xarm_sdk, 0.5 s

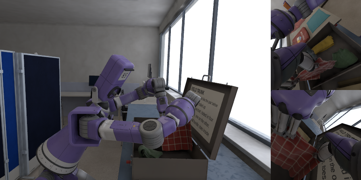R 605 -12 238, 20 29 -94, -5 96 28, 0, tips 16 42 122, 21 57 125, 4 57 125, -12 52 121. L 477 -11 237, 20 28 -94, -5 96 28, 1, tips 15 -43 122, 21 -58 125, 4 -59 124, -13 -56 122. Base. Camera 282 -1035 543, 3 99 -12, 100 -2 3
right.set_servo_cartesian([604.6, -11.8, 238.1, 163.2, 12.0, 179.2])
right.set_gripper_position(0)
right.move_thumb(16.0, 42.2, 122.2)
right.move_index(21.0, 56.9, 124.8)
right.move_middle(3.9, 56.8, 124.9)
right.move_ring(-12.5, 52.4, 121.1)
left.set_servo_cartesian([476.8, -10.7, 236.8, 163.4, 11.9, 179.4])
left.set_gripper_position(8)
left.move_thumb(15.2, -42.5, 122.2)
left.move_index(21.1, -57.9, 124.5)
left.move_middle(3.8, -59.0, 124.4)
left.move_ring(-12.8, -56.1, 122.1)
base.move(0.0, 0.0, 0.0)

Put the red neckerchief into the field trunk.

right.set_servo_cartesian([605.6, 21.1, 222.4, 153.1, 12.2, 179.4])
right.move_thumb(16.9, 50.6, 118.9)
right.move_index(20.4, 49.1, 121.8)
right.move_middle(4.0, 54.0, 123.7)
right.move_ring(-12.5, 52.8, 121.1)
left.set_servo_cartesian([477.9, 21.3, 221.7, 153.3, 11.9, 179.5])
left.set_gripper_position(0)
left.move_thumb(16.7, -51.0, 118.9)
left.move_index(20.4, -51.4, 122.5)
left.move_middle(3.9, -56.2, 123.4)
left.move_ring(-12.8, -55.1, 122.1)
